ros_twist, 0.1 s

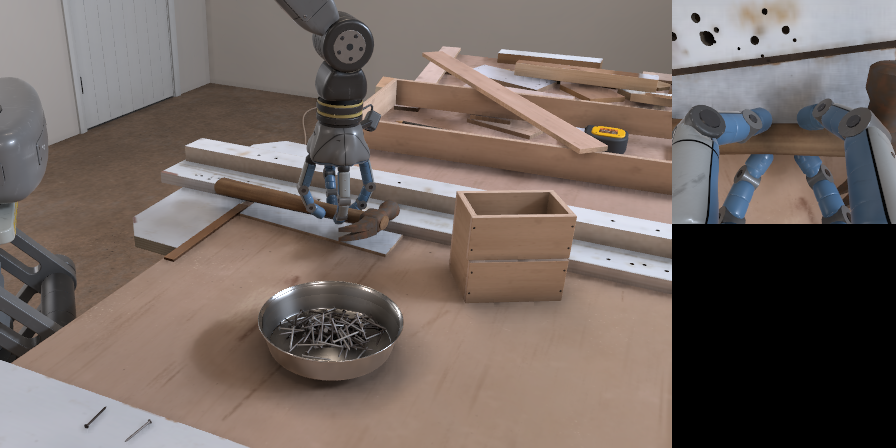R 491 -42 43, -2 1 -100, -14 -99 -1, 27, tips 0 -21 122, 21 0 122, 0 20 122, -21 0 121. Camera 175 -863 442, 32 84 -43, 94 -35 2

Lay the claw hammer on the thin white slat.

twist: {linear: {x: 0.000, y: 0.000, z: 0.000}, angular: {x: 0.00, y: 0.00, z: 0.00}}
gripper: {position: 0.013}
thumb: {thumb_x: 0.000, thumb_y: 0.000, thumb_z: 0.000}
index: {index_x: 0.000, index_y: 0.000, index_z: 0.000}
middle: {middle_x: 0.000, middle_y: 0.000, middle_z: 0.000}
ring: {ring_x: 0.000, ring_y: 0.000, ring_z: 0.000}
